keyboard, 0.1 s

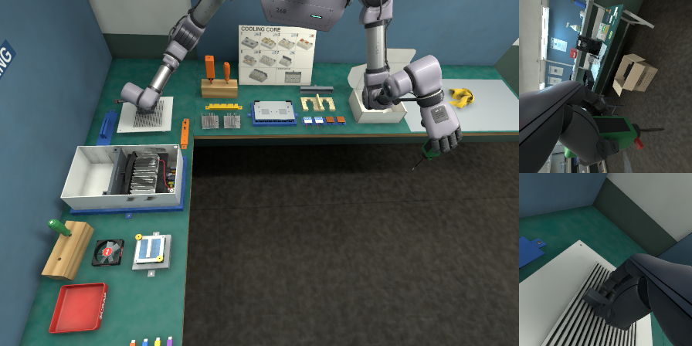R -479 997 974, 0 100 0, -14 0 99, 9, tips 14 35 124, 21 58 126, 5 59 125, -12 59 122, -30 54 109. L 581 608 530, 57 82 5, -9 0 100, 35, tips 14 -22 124, 23 -72 126, 5 -72 125, -13 -72 121, -32 -68 109. Base. Camera 1067, 7 84 54, 100 -8 0

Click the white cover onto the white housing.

R> r3 s1 q1 x9 L> x15
